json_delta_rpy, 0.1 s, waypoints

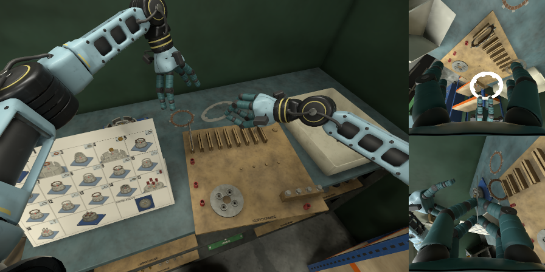R 561 8 260, 34 83 -44, -16 -41 -90, 0, tips 19 -5 130, 19 6 131, -19 6 130, -19 -5 130. L 588 167 281, -12 -30 -95, 93 -36 -1, 112, tips 18 66 131, 19 -66 132, -19 -66 131, -19 66 131. Base. Head 10 50. Camera 131 14 644, 64 11 -76, 17 -98 0

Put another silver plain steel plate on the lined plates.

{"right": {"position": {"x": 0.6, "y": 0.4, "z": -0.3}, "rotation": {"roll": -0.4, "pitch": -0.2, "yaw": 0.3}, "thumb": {"thumb_x": 0.0, "thumb_y": 21.5, "thumb_z": -13.5}, "index": {"index_x": 0.0, "index_y": -33.7, "index_z": -24.9}, "middle": {"middle_x": 0.0, "middle_y": -31.4, "middle_z": -22.6}, "ring": {"ring_x": 0.0, "ring_y": 31.6, "ring_z": -23.4}}, "left": {"position": {"x": -1.0, "y": -67.0, "z": -1.9}, "rotation": {"roll": -4.7, "pitch": 1.2, "yaw": -0.6}, "thumb": {"thumb_x": 0.0, "thumb_y": 0.6, "thumb_z": 0.0}, "ring": {"ring_x": 0.0, "ring_y": -0.1, "ring_z": 0.1}}, "head": {"pan": 0.2, "tilt": 0.0}}
